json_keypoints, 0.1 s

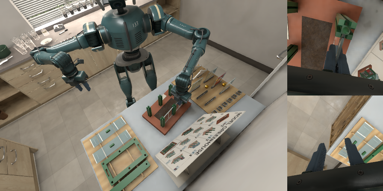R 369 -328 1093, 1 1 -100, 34 94 1, 40. L 529 196 904, 0 0 -100, 85 52 0, 2. Base. Camera 930 -43 1641, -59 4 -81, 25 96 -13
{"right": {"points": [368.2, -329.3, 1212.8, 358.8, -356.9, 1092.6, 379.3, -300.0, 1093.1]}, "left": {"points": [528.4, 196.3, 1023.6, 538.4, 202.3, 903.6, 519.5, 190.7, 903.5]}, "base": [0.0, 0.0, 0.000]}

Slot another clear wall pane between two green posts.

{"right": {"points": [368.2, -329.1, 1212.6, 358.7, -356.8, 1092.4, 379.2, -299.8, 1092.9]}, "left": {"points": [528.5, 196.6, 1022.6, 548.5, 208.4, 902.7, 509.5, 184.7, 902.5]}, "base": [-0.1, -0.2, 0.000]}
